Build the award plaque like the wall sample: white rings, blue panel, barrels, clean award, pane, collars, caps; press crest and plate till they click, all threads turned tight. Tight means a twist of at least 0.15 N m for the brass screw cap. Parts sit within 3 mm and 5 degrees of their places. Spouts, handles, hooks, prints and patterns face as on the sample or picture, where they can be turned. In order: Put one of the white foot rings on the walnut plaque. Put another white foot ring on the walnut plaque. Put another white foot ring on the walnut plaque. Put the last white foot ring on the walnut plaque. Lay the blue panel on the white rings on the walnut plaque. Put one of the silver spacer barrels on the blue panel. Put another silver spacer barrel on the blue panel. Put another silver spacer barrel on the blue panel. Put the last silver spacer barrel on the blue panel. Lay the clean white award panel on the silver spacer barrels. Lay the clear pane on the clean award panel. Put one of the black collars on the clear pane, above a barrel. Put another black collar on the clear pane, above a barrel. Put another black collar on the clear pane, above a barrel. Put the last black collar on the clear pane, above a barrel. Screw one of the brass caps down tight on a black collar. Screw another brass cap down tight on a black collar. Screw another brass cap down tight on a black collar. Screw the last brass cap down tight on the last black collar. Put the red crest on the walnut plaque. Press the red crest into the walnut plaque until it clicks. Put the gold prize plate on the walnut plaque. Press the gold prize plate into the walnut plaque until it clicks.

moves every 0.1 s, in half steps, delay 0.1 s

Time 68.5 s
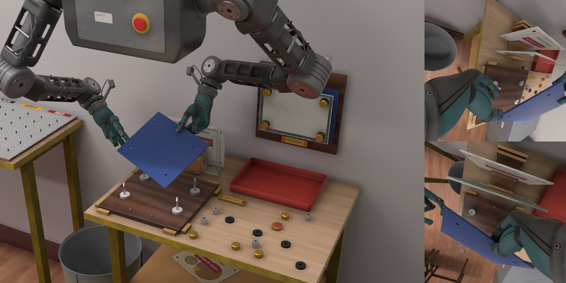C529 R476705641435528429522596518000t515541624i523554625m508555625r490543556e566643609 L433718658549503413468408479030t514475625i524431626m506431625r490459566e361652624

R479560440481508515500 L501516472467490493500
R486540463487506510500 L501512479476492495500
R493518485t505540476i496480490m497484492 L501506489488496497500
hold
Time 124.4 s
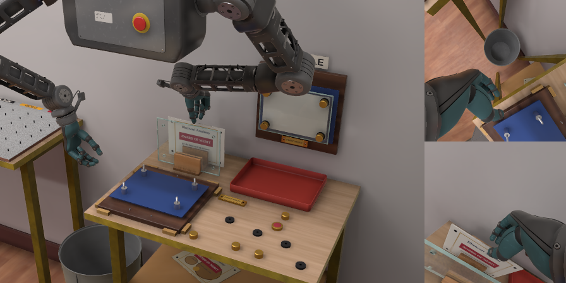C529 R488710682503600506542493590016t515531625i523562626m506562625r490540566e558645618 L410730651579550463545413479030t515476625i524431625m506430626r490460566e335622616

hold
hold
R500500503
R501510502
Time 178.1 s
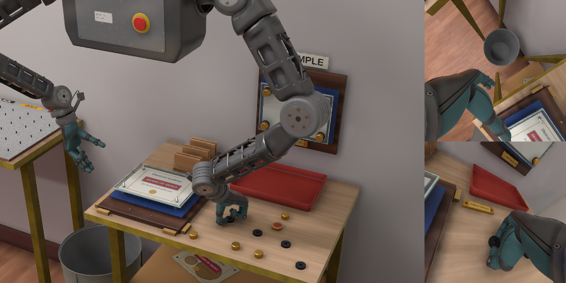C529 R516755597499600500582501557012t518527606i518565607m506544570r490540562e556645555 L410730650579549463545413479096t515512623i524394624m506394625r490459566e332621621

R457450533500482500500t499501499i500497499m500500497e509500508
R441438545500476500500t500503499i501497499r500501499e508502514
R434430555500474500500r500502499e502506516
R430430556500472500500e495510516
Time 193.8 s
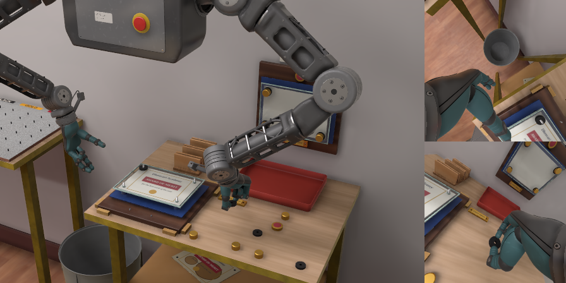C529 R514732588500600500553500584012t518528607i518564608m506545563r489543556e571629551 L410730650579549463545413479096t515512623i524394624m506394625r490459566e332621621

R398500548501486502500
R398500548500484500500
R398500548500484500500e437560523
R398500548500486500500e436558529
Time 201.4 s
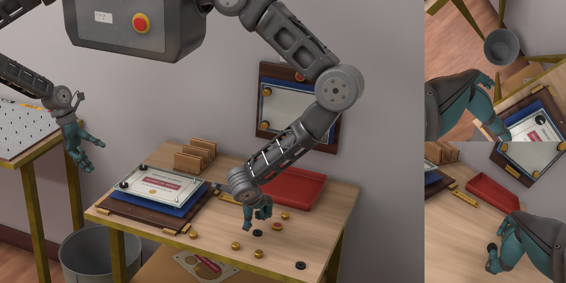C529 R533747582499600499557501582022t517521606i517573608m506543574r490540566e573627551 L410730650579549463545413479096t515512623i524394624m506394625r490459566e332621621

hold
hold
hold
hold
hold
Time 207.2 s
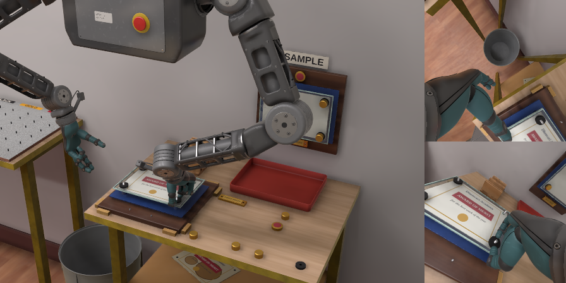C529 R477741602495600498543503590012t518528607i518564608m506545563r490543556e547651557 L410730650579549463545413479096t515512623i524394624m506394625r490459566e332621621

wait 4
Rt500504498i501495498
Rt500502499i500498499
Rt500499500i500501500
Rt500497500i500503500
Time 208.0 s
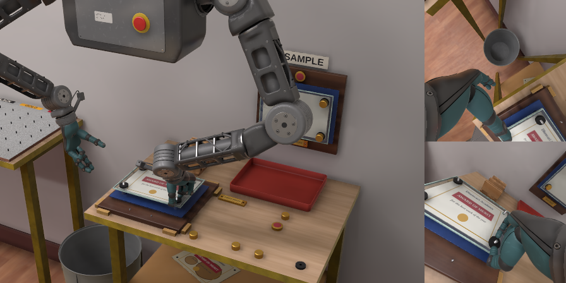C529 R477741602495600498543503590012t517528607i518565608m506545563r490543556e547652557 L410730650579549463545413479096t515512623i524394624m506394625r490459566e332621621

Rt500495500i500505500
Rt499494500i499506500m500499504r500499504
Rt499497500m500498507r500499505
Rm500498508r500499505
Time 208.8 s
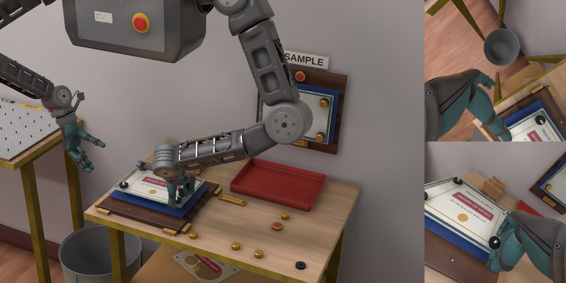C529 R477741602495600498543503590020t517522607i517571608m506544573r490541565e547651557 L410730650579549463545413479096t515512623i524394624m506394625r490459566e332621621

R502482499t500498500i500502500
R522482486500496500500e528484497
R549486468502492499500t500499500i500501500e551468491
R576494452502488499500e570452487
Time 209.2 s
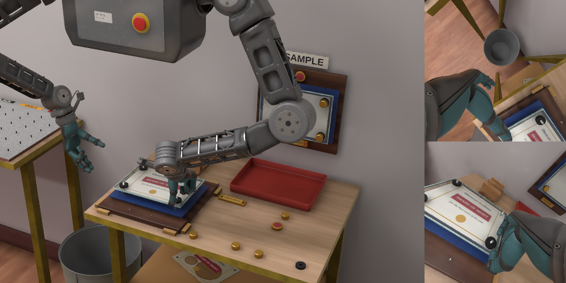C529 R479738601496600498541503591023t517521606i517573608m506544574r490540566e549650557 L410730650579549463545413479096t515512623i524394624m506394625r490459566e332621621

R589498442502484499500
R597500439500482500500
R597500439500484500500
R597502439502484499500
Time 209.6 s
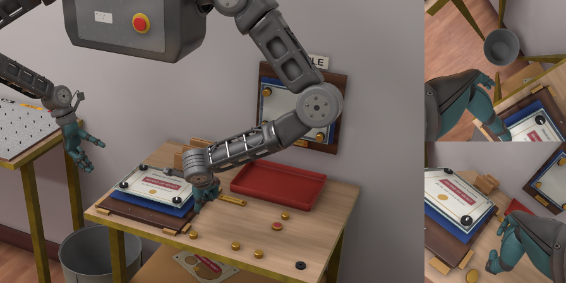C529 R497737590496600499531503595023t517521606i517573608m506544574r490540566e563639554 L410730650579549463545413479096t515512623i524394624m506394625r490459566e332621621

R595502437502484499500
R595500437499484498500e549434498
R598500438499484498500
R597502439502484499500
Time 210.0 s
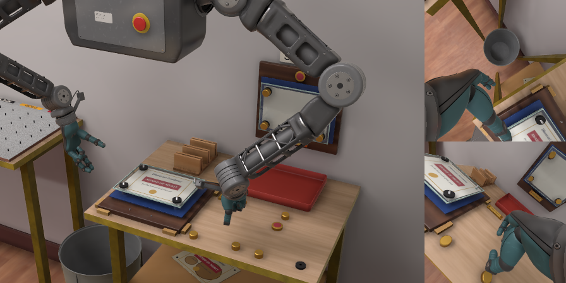C529 R516737577497600498521502598022t517521606i517573608m506544574r490540566e575625551 L410730650579549463545413479096t515512623i524394624m506394625r490459566e332621621

R595504437502482499500
R595508437502482499500
R595514440500484500500
R592524440500484500500
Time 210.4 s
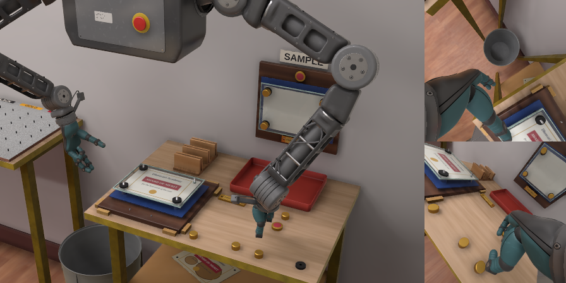C529 R536739565498600500509501600022t517521606i517573608m506544574r490540566e580614551 L410730650579549463545413479096t515512623i524394624m506394625r490459566e332621621

R591532441502484499500
R589536442502484499500
R586536444500484500500
R569530455499488498500
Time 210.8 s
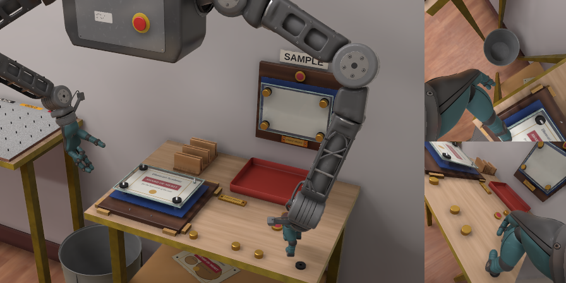C529 R554745553498600500498500600022t517521606i517573608m506544574r490540566e581614551 L410730650579549463545413479096t515512623i524394624m506394625r490459566e332621621

R548520471499492498500
R523512485
R511504494500498500500
hold
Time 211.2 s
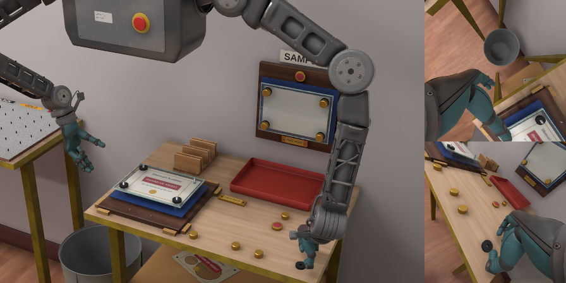C529 R563749548499600500492500600022t517521606i517573608m506544574r490540566e579617551 L410730650579549463545413479096t515512623i524394624m506394625r490459566e332621621

hold
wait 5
R494512499
R490522500500500497500
R490530500
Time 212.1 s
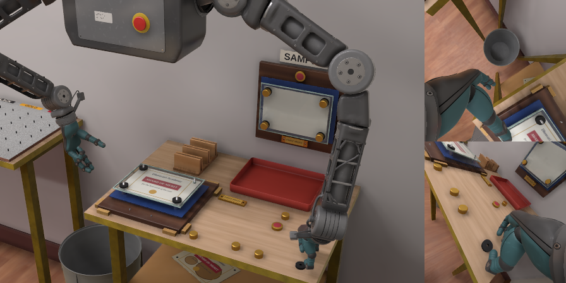C529 R563749548499600500492500600022t517521606i517573608m506544574r490540566e579618551 L410730650579549463545413479096t515512623i524394624m506394625r490459566e332621621

R494528499t500505500i500495500
R500522500
R498516501i500495500
Ri501495500
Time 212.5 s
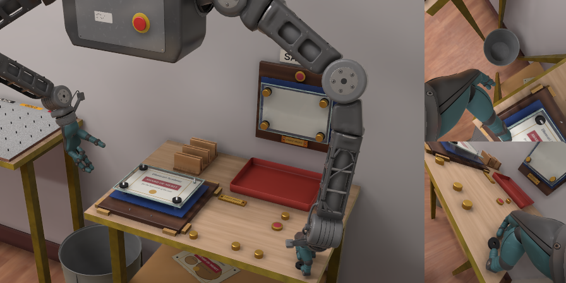C529 R561755548500600500492500600017t517524606i517569608m506544574r490540566e576623552 L410730650579549463545413479096t515512623i524394624m506394625r490459566e332621621

R500504500t500501500
Rt501502501i501496501
Rt500499500i500500501
Rt500501499i500498499m500500499r500500499
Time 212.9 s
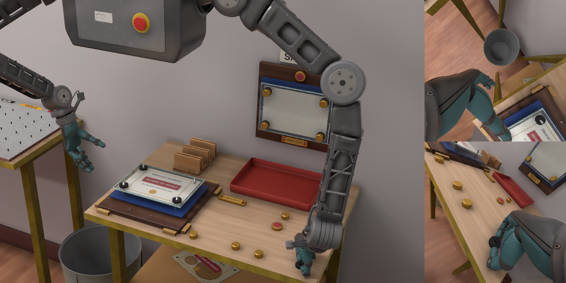C529 R561755548500600500492500600013t517526606i518565607m506544574r490540566e575624552 L410730650579549463545413479096t515512623i524394624m506394625r490459566e332621621

Rt500503498i500496498m500500497r500500497
Rt500505499i500495499
Rm500500497r500500497
R498500501t500505499i501494499m500500497r500500497
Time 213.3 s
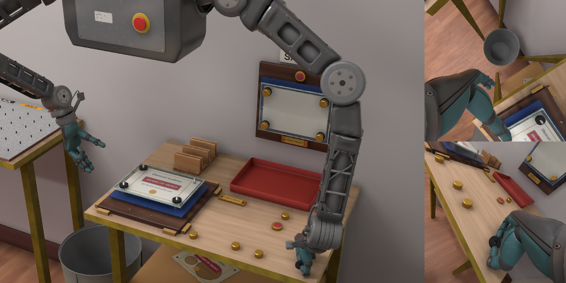C529 R561755548500600500492500600012t517527606i518565607m506544572r490540563e575624552 L410730650579549463545413479096t515512623i524394624m506394625r490459566e332621621

R498494501i501493498m500500497
R492482509500502500500m500500497r500500497
R478470524500506500500
R464458542500508500500t500506497m500500497r500501497
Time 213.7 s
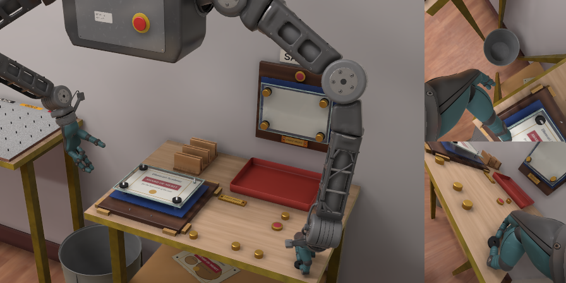C529 R561754549500600500492500600011t517528607i518564607m506544568r490541560e576622552 L410730650579549463545413479096t515512623i524394624m506394625r490459566e332621621

R449448559500512500500
R441438568500514500500i501493497m500500497r500501498
R438436570500516500500
R437440573500514500500
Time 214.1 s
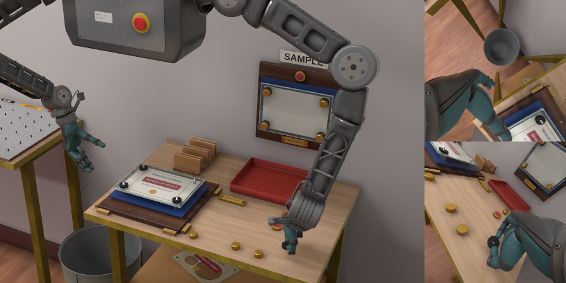C529 R552744559500600500500500600011t517528607i518564608m506544565r490542557e581613551 L410730650579549463544413479096t515512623i524394624m506394625r490459566e332621621

R433448577501514502500m500501499r500501499e512482509
R431462581501516502500
R428478583503516500500
R424490585500516500500
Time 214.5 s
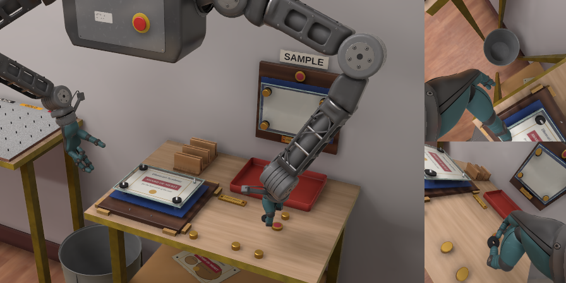C529 R539733574500600499511501599011t517528607i518564608m506545563r490543556e584608552 L410730650579549463544413479096t515512623i524394624m506394625r490459566e332621621

R424496585500514500500
R426500587500514500500
R426500587502514499500
R424500585500516500500
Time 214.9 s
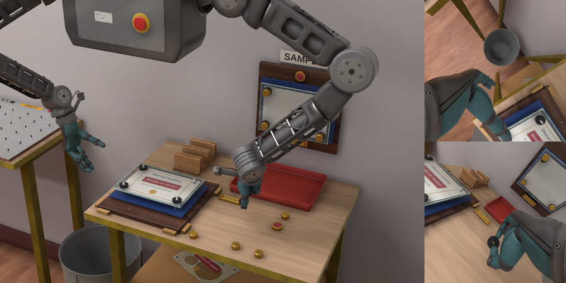C529 R524732591500600499521501598011t517528607i518564608m506545563r490543556e580618554 L410730650579549463545413479096t515512623i524394624m506394625r490459566e332621621

R426500587500516500500e462576529
R426500587500516500500e456578534
R426500587500514500500e450578536
R426502584500514500500e442574537
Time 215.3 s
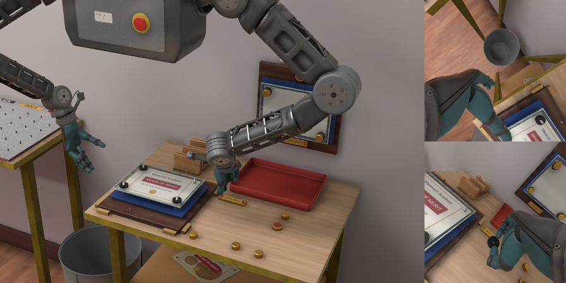C529 R509732608500600499532501595011t517528607i518564608m506545563r490543556e572633559 L410730650579549463545413479096t515512623i524394624m506394625r490459566e332621621

R429502582500514500500e438572540
R437500573502512499500e441560538
R453498554500510500500
R473500531500506500500
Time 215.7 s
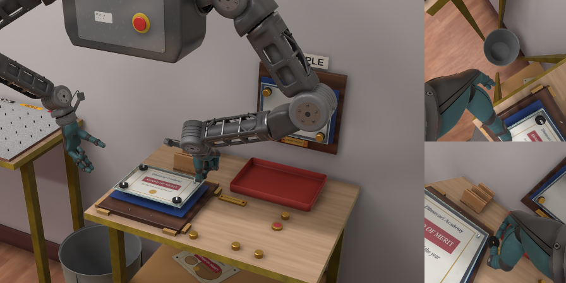C529 R494732624500600499540500592011t517528607i518564608m506545563r490543556e561647566 L410730651579549463545413479096t515512623i524394624m506394625r490459566e332621621

R488500514
hold
hold
hold
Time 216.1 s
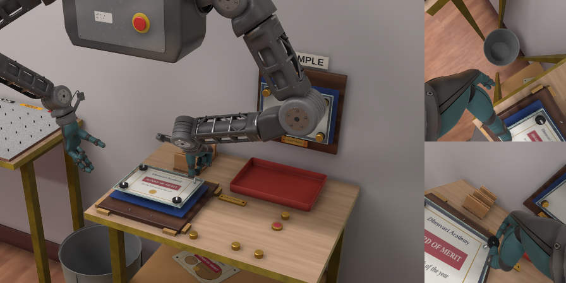C529 R490732628500600499543500590011t517528607i518564608m506545563r490543556e557650569 L410730650579549463545413479096t515512623i524394624m506394625r490459566e332621621

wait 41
R500506500495500506500
R498512501491500512500
R498516504489500516500
R498518504490500513500
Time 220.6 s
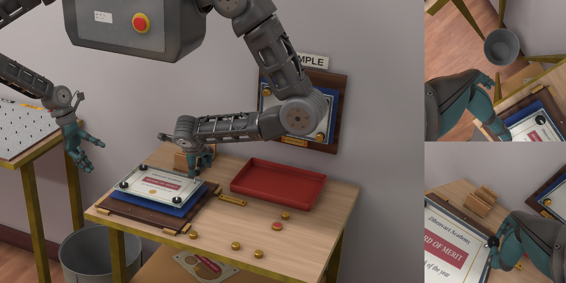C529 R490733628496600496543505590011t517528607i518564608m506545563r490543556e557650569 L410730650579549463545413479096t515512623i524394624m506394625r490459566e332621621

R500518503493500508500
R500516500
R499518498
R500520500
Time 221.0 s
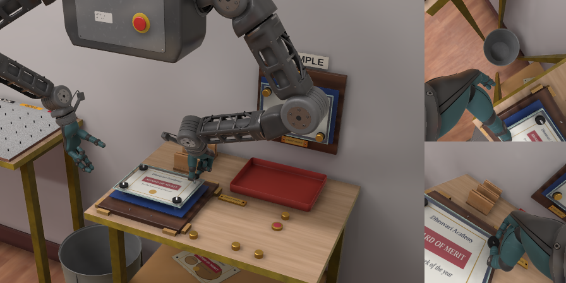C529 R490737629490599492542512590011t517528607i518564608m506545563r490543556e558650570 L410730650579549463545413479096t515512623i524394624m506394625r490459566e332621621

R501518502
R500514500
Rt499506497
hold
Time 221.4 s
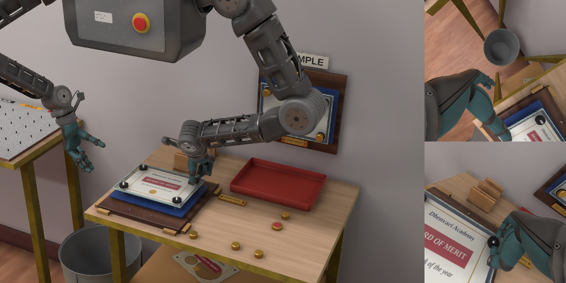C529 R490740628491599492542512590011t517528607i518564608m506545563r490543556e557651570 L410730650579549463545413479096t515512623i524394624m506394625r490459566e332621621

hold
R500500500
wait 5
Rt500505498i501494498
Rt500502499i501497499
Rt500499500i500501500
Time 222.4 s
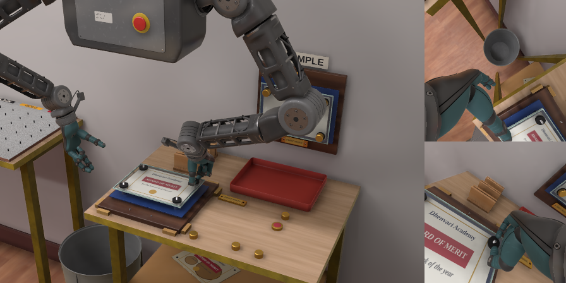C529 R490741628490599492542512590011t516528607i518564608m506545563r490543556e557651570 L410730650579549463545413479096t515512623i524394624m506394625r490459566e332621621

Rt500497500i500503500
Rt499494501i499505500
Rt500495500i499506500m500499504r500499504
Ri499506500m500499507r500498506
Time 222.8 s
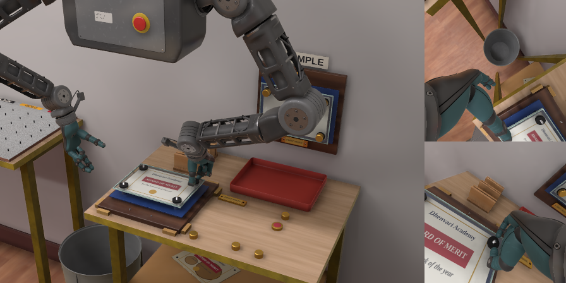C529 R490741628490599492542512590016t516525607i518567608m506545563r490543556e557651570 L410730650579549463545413479096t515512623i524394624m506394625r490459566e332621621

Ri499505500m500499507r500498507
Rm500500506r500499505
Rm500500504r500500504
Rm500500503
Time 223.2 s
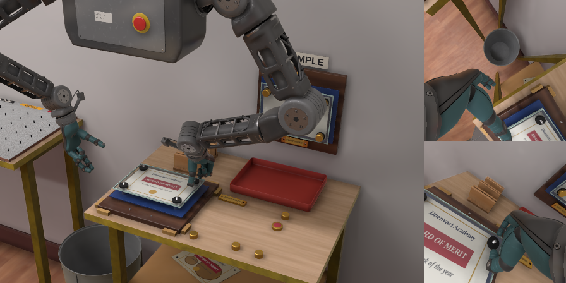C529 R490741628490599492542512590021t516522607i517573607m506543571r490540563e557651570 L410730650579549463545413479096t515512623i524394624m506394625r490459566e332621621

R500492500
R500482500
R500472500i500499500
R500470500i500498500e514492502
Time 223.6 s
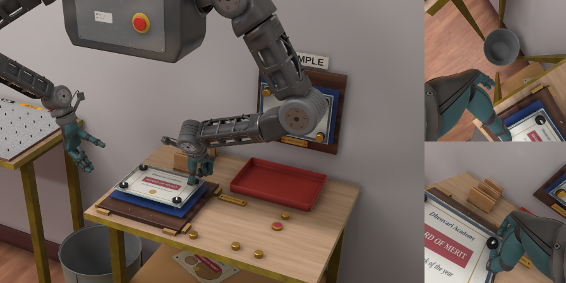C529 R490739628491599492542512590021t516522607i516574608m506543574r490541565e557650570 L410730650579549463545413479096t515512623i524394624m506394625r490459566e332621621

R500476500
hold
hold
hold
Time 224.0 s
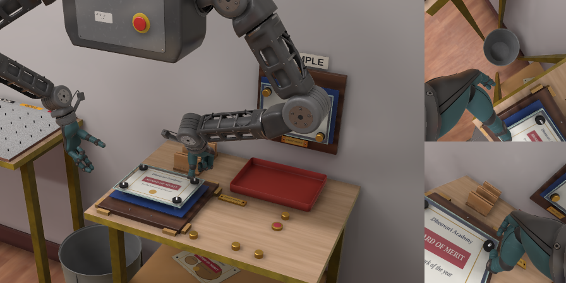C529 R490734629490599492542511590021t516522607i517572608m506543574r490541565e559649570 L410730650579549463544413479096t515512623i524394624m506394625r490459566e332621621

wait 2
Rt501500501i500501503m500500501
Rt501494509i500509512m499502514
Rt503482516i502522516m498512534
Rt500472514i503529511m499542546
Rt498474507i507522504m501554534
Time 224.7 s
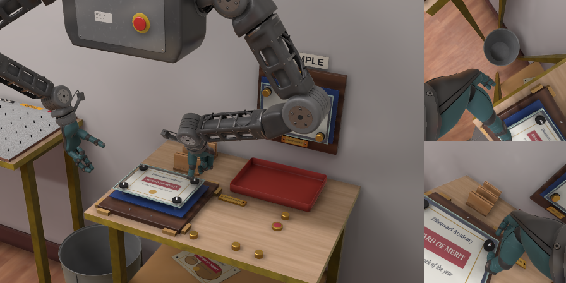C529 R490735628490599492542512590035t518515617i517584621m505545591r490541565e559649570 L410730650579549463545413479096t515512623i524394624m506394625r490459566e332621621

Rt498484500m502543514
Rt498493499m501525502
Ri501500500m500512500
Rm500506500
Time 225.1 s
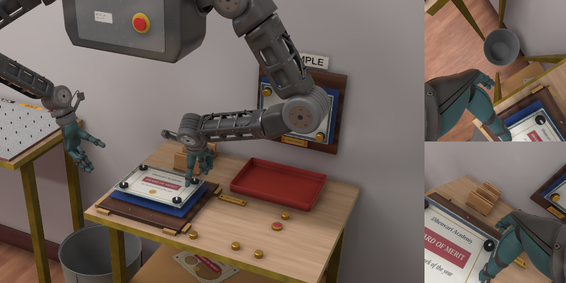C529 R490735628490599492542512590096t516489623i523606624m506600625r490541565e559649570 L410730650579549463545413479096t515512623i524394624m506394625r490459566e332621621

hold
hold
hold
R507498487t500506502i500493501m500493500
R520498470500498500500t500511502i500488501m500488500
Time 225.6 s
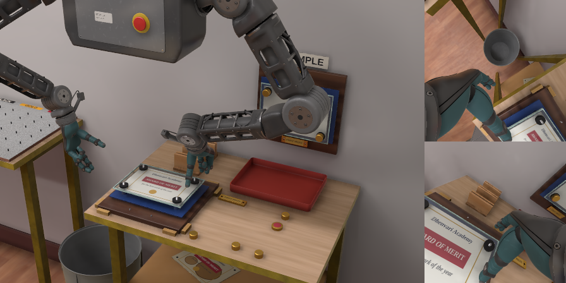C529 R490735628490599492542512590096t515488623i523604625m506606626r490541565e559649570 L410730650579549463545413479096t515512623i524394624m506394625r490459566e332621621

R536496442502496499500t500511501m500489500
R549494422503494498500t500511500i500495498m500489500
R557492406503494498500t499509499i500494499m500488500
R559492402505494496500t499510500i500490500m500488500e547436456
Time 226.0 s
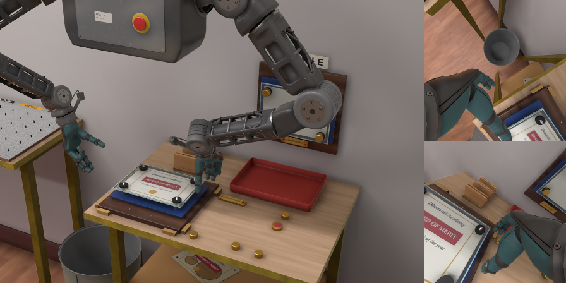C529 R497734616492599493540510591073t516502625i523591626m506591626r490541565e564643564 L410730650579549463544413479096t515512623i524394624m506394625r490459566e332621621

R560496404505494496500t500511500i500489500m500488500e543436464
R560498404503494498500t500511500i500489500m500488500
R560500401502494496500t500510500i500489500m500493500
R560502401502494496500t500509500i500495500m500494500
